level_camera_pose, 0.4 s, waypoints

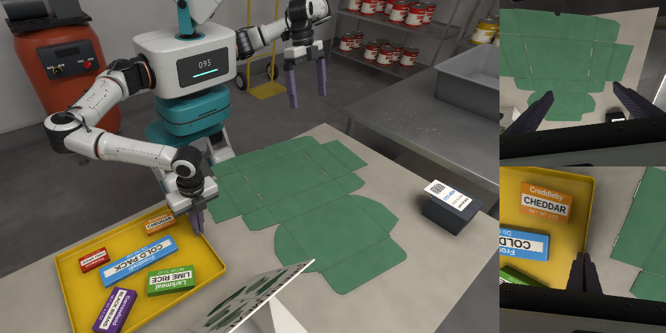R -143 710 543, 0 100 0, 81 0 59, 3. L 198 464 889, 20 95 -24, 77 0 64, 128. Base. Camera 734, 1 65 76, 100 -1 0
R464677386500600500581500559003 L549616472520595476577500564128 B500500500

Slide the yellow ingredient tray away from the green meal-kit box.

R454677378500600500581500559000
